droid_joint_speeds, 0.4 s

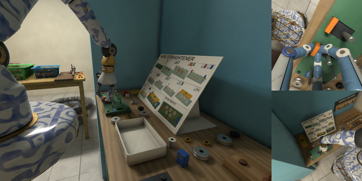R joints -62 36 -25 114 31 40 17, 349 289 34, -10 3 -99, 99 -1 -10, 7, tips 0 -13 147, 7 7 144, -7 7 144. Torso joints 535. Base. Camera 281 -360 280, 32 90 -29, 94 -33 1

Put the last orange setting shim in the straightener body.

[0.00, 0.01, 0.01, 0.00, 0.01, -0.02, 0.00, 1.00, 0.000, -0.005, 0.002, 0.000, 0.003, 0.001, 0.000, 0.003, 0.001, 0.000, 0.000, 0.000, 0.000]
